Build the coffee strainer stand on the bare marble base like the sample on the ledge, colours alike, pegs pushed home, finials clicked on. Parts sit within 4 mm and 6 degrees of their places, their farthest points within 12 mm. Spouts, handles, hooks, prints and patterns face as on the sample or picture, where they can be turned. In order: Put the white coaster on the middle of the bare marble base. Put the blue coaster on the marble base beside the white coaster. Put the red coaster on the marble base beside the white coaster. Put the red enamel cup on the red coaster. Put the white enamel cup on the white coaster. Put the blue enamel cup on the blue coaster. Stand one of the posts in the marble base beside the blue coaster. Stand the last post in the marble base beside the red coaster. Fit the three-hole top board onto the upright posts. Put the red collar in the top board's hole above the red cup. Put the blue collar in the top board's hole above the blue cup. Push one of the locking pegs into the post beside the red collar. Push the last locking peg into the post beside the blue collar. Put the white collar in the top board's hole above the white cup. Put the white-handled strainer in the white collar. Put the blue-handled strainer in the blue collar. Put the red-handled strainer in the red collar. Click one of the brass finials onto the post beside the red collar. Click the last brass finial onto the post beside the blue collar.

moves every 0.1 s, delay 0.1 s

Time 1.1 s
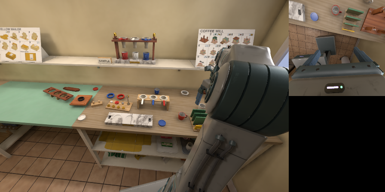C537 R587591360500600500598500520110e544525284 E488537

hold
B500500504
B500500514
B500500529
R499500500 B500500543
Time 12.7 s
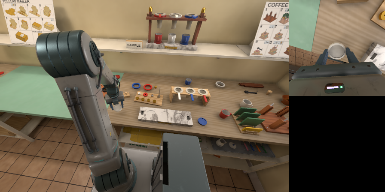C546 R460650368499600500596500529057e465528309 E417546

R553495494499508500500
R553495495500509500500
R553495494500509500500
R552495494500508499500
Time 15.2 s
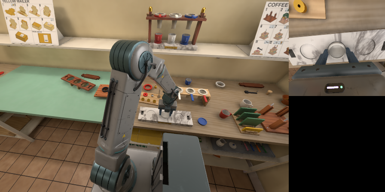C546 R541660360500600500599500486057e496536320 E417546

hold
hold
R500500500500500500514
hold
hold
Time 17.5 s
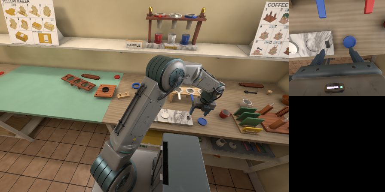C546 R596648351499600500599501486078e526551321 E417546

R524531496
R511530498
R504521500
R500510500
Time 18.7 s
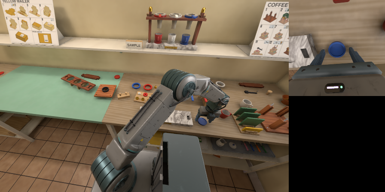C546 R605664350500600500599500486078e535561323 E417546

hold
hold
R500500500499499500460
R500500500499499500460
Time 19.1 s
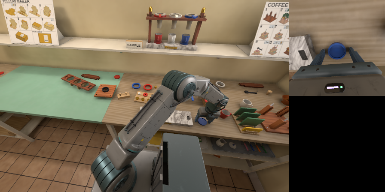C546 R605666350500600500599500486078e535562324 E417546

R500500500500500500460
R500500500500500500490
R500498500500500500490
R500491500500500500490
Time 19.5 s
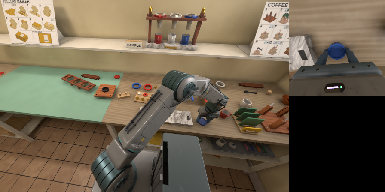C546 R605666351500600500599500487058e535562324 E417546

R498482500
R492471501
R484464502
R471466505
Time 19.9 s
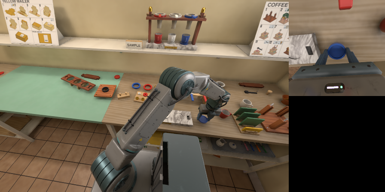C546 R602655351500600500599500487058e530555322 E417546

R459475507
R452483508
R450487508
R449490508
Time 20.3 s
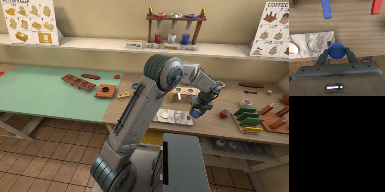C546 R586647354500600500599500487058e519546321 E417546

R451495507
R461510506
R473524504
R487527502
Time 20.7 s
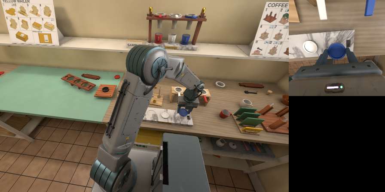C546 R567649357500600500599500487058e507538319 E417546

R496520501
R499509500
R500503500
R500500500
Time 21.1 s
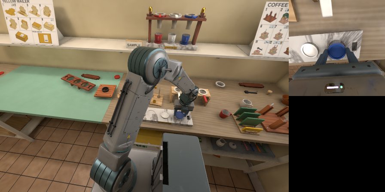C546 R565656357500600500599500487058e508541322 E417546

hold
R500500500
R500504500
R500509501
R500511501
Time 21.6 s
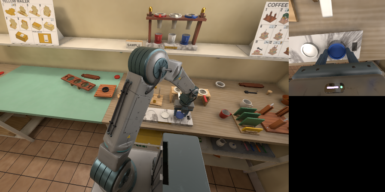C546 R565657357500600500599500487058e508541322 E417546

R500509501
R500505500
hold
hold
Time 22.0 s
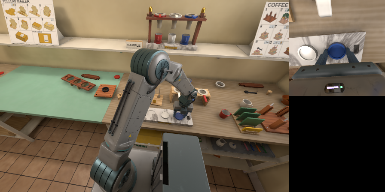C546 R565660357500600499599500487058e509543324 E417546

R500500500501500500513
hold
R500499500
R500499500
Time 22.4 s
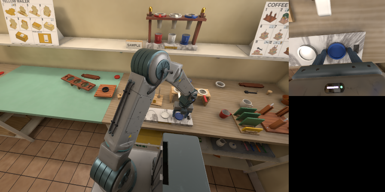C546 R565660357500600500599500487071e510543324 E417546

hold
hold
R500490500
R498480502500500500508
R490470509501500500500
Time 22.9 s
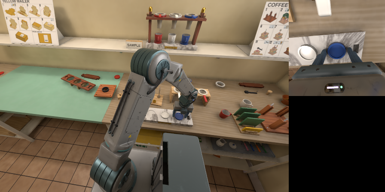C546 R565659357500600500599500487071e509542323 E417546

R480467518502499500500
R468477528504498500500
R460491535506498500500
R457499539506498500500
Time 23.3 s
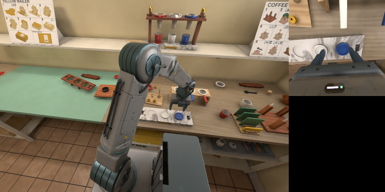C546 R557647365500600504599501488079e501536319 E417546

R457500540506497500500
R456501540506497500500
R456501539506498500500
R456501539506498500500
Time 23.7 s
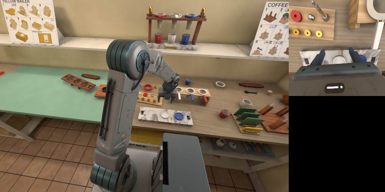C546 R537647383500599513600501492079e492535322 E417546

R457501539506497500500
R457501538506497500500
R457500539507498500500
R456500539507498500500
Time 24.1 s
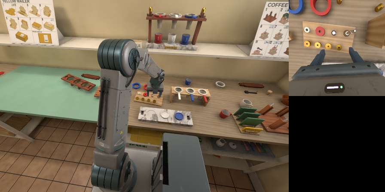C546 R518647400499598522600502496079e485537326 E417546

R456500539506497501500
R457501539506497500500
R457500539506497500500
R456500539506498500500
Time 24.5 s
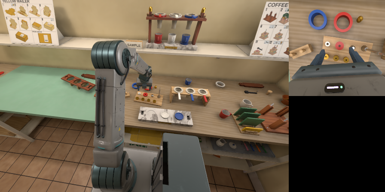C546 R502647414498596529600502499079e479540330 E417546

R457500539506498500500
R457500539507497500500
R456500538507497500500
R456500538506498500500
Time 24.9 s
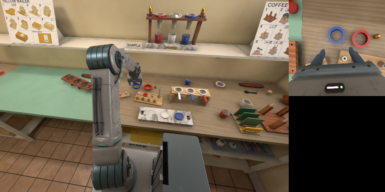C546 R483647431497593537600502503079e471545337 E417546

R456500539506498500500
R457500539507497500500
R457500539507497500500
R456500539507497500500
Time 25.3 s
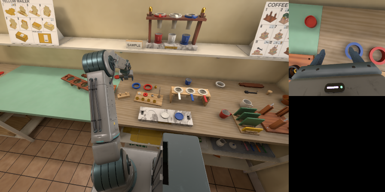C546 R465648448496589545600501507079e462554344 E417546

R456501539506498500500
R457502539506498500500
R460506539506498500500
R468516537505498500500
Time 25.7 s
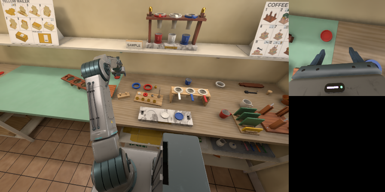C546 R446648464494585552599501510079e453567352 E417546

R478525534503498500500
R489525525502499500500
R497519516
R500509507
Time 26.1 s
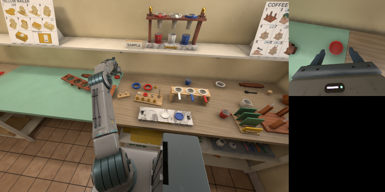C546 R436658479493583556599500512079e450591361 E417546

hold
hold
hold
hold
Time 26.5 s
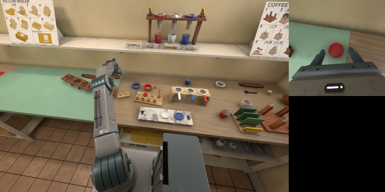C546 R436659480493582557599500512079e450593362 E417546

R498505502
R496511504501500501500
R496514506
R498511507
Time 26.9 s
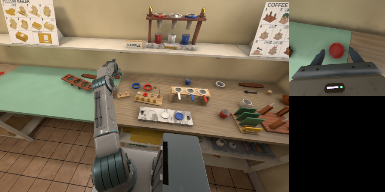C546 R435661481493582557599500512079e450595362 E417546

R499507504
R500503502
R500499500500499500500
hold
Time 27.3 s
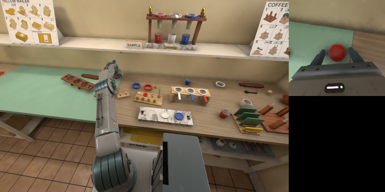C546 R434665483492582557599501512079e451601363 E417546

hold
R500500500500500500460
R500500500500500500460
R500500500500500500460
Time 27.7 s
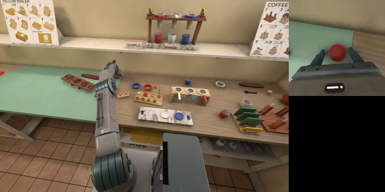C546 R434664483492582557599501513058e452602364 E417546

R500500500500500500490
R500499500500500500490
R500492500500500500490
R500482499
R497469492500501500500
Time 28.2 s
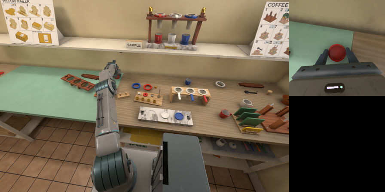C546 R434663483492582557599501513058e452601363 E417546

R493463483
R486468470500502500500
R482480459500503500500
R479489453500503499500
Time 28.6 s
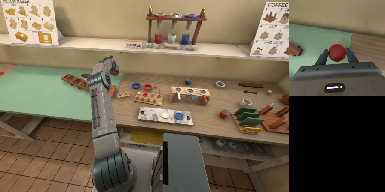C546 R431651476493582557599501512058e447583358 E417546

R479492451500503499500
R479494451499503500500
R479494452499503500500
R479494452499503500500
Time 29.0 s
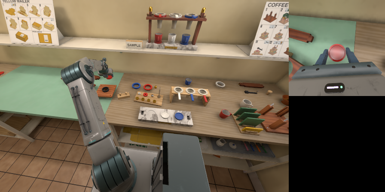C546 R422647456495581558600501507058e436563342 E417546

R479494452500503500500
R479494452500503499500
R478494452500503499500
R478493452500503500500
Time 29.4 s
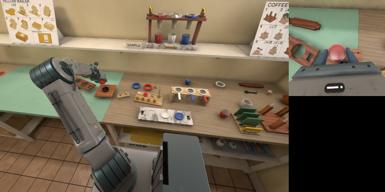C546 R411644433498581558600500503058e425551322 E417546

R479493453500503500500
R480494456499503500500
R481495460499503500500
R486496470
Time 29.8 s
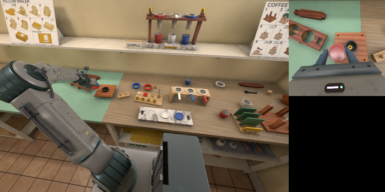C546 R403641413501582558600500498058e418546305 E417546

R491497480500501499500
R496499491
hold
hold
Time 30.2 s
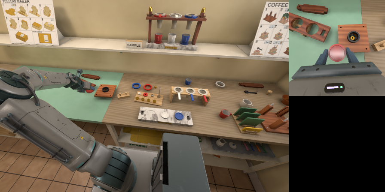C546 R399640406502582557600500497058e415546300 E417546

hold
hold
B496500500
B489500500
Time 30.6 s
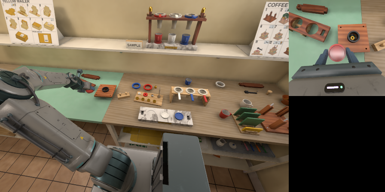C546 R399640406502582557600500497058e415546300 E417546

B480500500
B472500500
B465500500
B459500500
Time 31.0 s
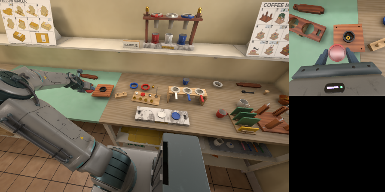C546 R399641406502582557600499497058e416546300 E417546

B452500500
B446500500
B440500500
B436500500
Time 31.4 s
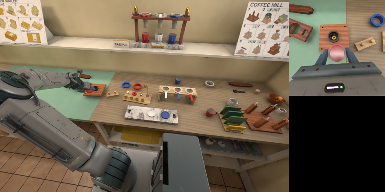C546 R399641406502582557600499497058e416546300 E417546

B433500500
B430500500
B428500500
B427500500
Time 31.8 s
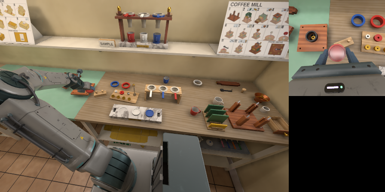C546 R399641406502582557600499497058e416546300 E417546

B427500500
B428500500
B430500500
B433500500
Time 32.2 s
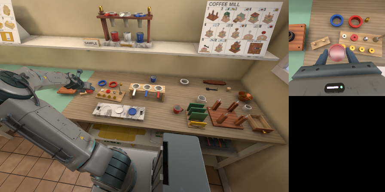C546 R399640406502582557600500497058e415546300 E417546

B436500500
B441500500
B446500500
B452500500
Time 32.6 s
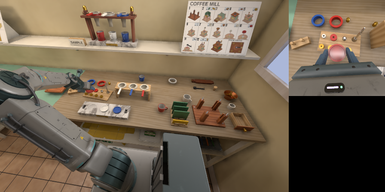C546 R399640406502582557600500497058e418546299 E417546

R499500500 B458500500
B465500500
B473500500
B481500500
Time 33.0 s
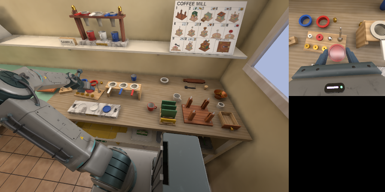C546 R399640406502582557600500497058e415546300 E417546

B488500500
hold
hold
hold
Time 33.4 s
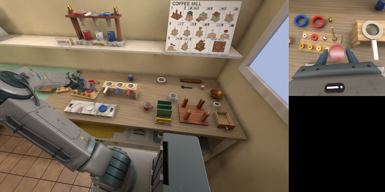C546 R399640406502582557600500497058e415546300 E417546

hold
hold
R494500493500501500500
R487500485500502500500
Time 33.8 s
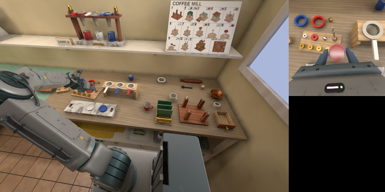C546 R399640406502582557600500497058e415546300 E417546

R479500475500503500500
R472500468500504500500
R468503463500505499500
R467508463501505499500
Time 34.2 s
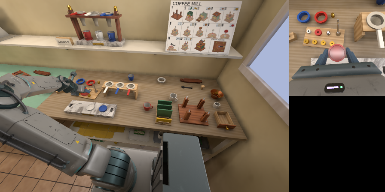C546 R391641396504582557600500493058e409548290 E417546

R474520470501504500500
R483530480500503500500
R492529491
R497521497
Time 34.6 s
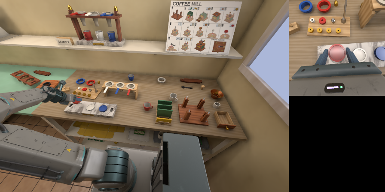C546 R380648384509582557599499486058e400556279 E417546

R500511499
hold
hold
hold
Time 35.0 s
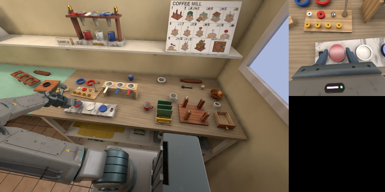C546 R379654383509582557599499486058e398559279 E417546

R501505498500500501500
R500510496500500502500
R500512497
R500510498
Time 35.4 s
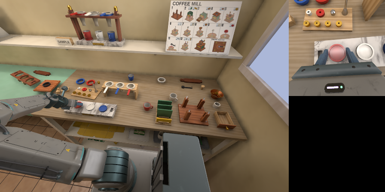C546 R379657382508582557599500486058e398560279 E417546

R500506499
hold
hold
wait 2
R500500500500500500513
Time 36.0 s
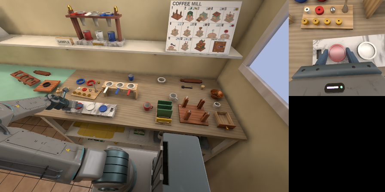C546 R379659382508582557599500486058e397561280 E417546

R500499500
hold
hold
hold
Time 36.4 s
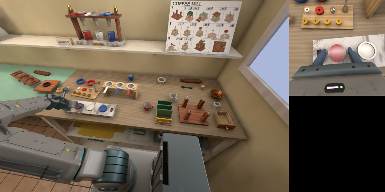C546 R379659382507582557599500486071e397561280 E417546

hold
R500492495
R502483489499499500505
R511474483498497499500
R523471482497495499500
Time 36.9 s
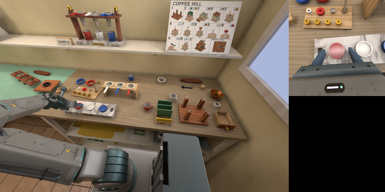C546 R380654379507583556599500488076e399558278 E417546

R538478489495492498500
R550489497493490497500
R556495502492489497500
R556496502492489497500
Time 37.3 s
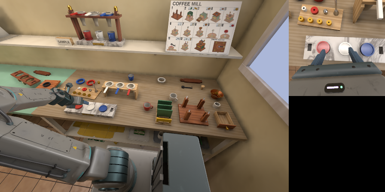C546 R397646375503586550600497500076e414542279 E417546

R555496501492488497500
R555497502492488497500
R556496502493489497500
R556496501493489497500
